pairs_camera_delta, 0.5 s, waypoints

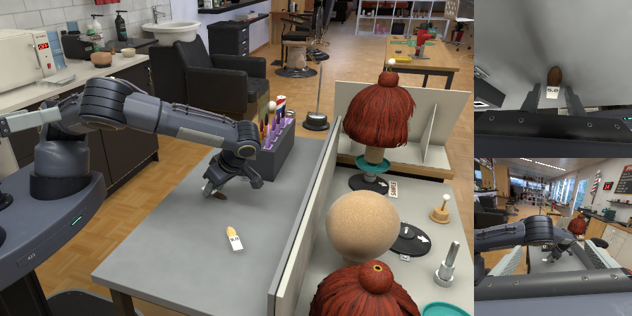R -323 -67 559, 62 -32 72, 77 5 -64, 110. L -67 88 980, -39 59 71, -64 37 -67, 42. Base. Camera 559, -2 -88 -48

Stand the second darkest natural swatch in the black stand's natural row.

R: position x=+0 y=+0 z=+0 rotation rx=+0.0 ry=+0.0 rz=+0.0 | L: position x=+0 y=+1 z=+0 rotation rx=+0.1 ry=+0.0 rz=+0.1 grip=-41 | base forward=+0 left=+0 turn_left=+0.0
